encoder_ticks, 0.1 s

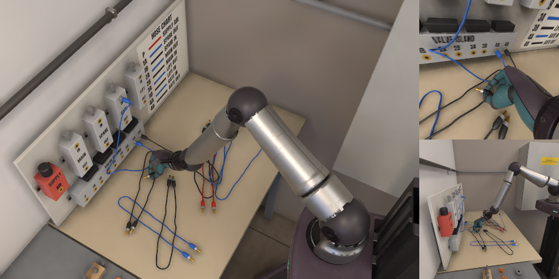R joints 30 67 11 88 5 -19 25, 650 -197 14, 36 30 -88, 64 -77 -1, 2, tips 15 35 124, 16 59 125, 6 45 63, -10 43 56, -22 41 52. Torso joints 791. Base. Camera 245 508 1280, 16 -57 -80, -96 -27 0
2395,2809,2170,3055,2101,1828,2331,2,15,35,124,16,59,125,6,45,63,-10,43,56,-22,41,52,791,0,0,2048

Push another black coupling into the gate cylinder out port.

2501,2870,2282,3080,2024,1697,2397,0,15,41,122,17,53,123,6,45,63,-10,43,56,-21,41,52,790,0,0,2048
